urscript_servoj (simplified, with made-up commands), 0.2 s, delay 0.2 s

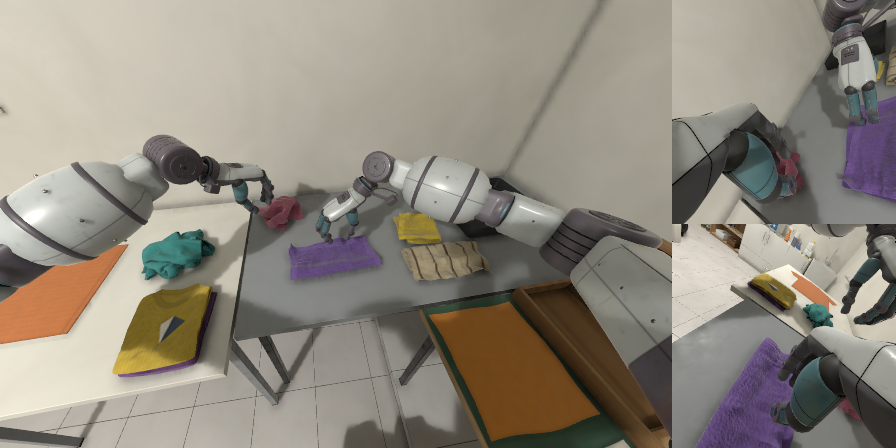R joints 91 45 -70 94 101 -67 -51, 712 -110 901, 1 2 -100, -3 100 2, 36, tips 21 30 153, 30 86 154, 6 86 154. L joints 90 48 -61 103 71 -55 5, 789 116 1007, 13 -12 -98, -70 69 -18, 25, tips 22 -35 153, 30 -81 154, 6 -80 154. Torso joints 451. Base. Head -10 42. Camera 213 -15 1414, 73 -13 -67, -17 -98 0
right: servoj([1.5870, 0.7790, -1.2242, 1.6421, 1.7681, -1.1607, -0.8950])
right: rq_move(179)
right: set_thumb([0.021, 0.030, 0.153])
right: set_index([0.030, 0.086, 0.154])
right: set_middle([0.006, 0.086, 0.154])
left: servoj([1.5723, 0.8350, -1.0647, 1.8039, 1.2320, -0.9659, 0.0947])
left: rq_move(202)
left: set_thumb([0.022, -0.035, 0.153])
left: set_index([0.030, -0.081, 0.154])
left: set_middle([0.006, -0.080, 0.154])
set_torso([0.451])
set_base([0.000, 0.000, 0.0000])
set_head([-0.1747, 0.7345])

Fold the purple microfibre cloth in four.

right: servoj([1.5676, 0.7602, -1.2329, 1.6438, 1.7424, -1.1373, -0.8830])
right: rq_move(109)
right: set_thumb([0.021, 0.013, 0.153])
right: set_index([0.030, 0.103, 0.154])
right: set_middle([0.006, 0.103, 0.155])
left: rq_move(203)
left: set_thumb([0.021, -0.035, 0.153])
left: set_middle([0.006, -0.081, 0.154])
set_head([-0.1757, 0.7346])
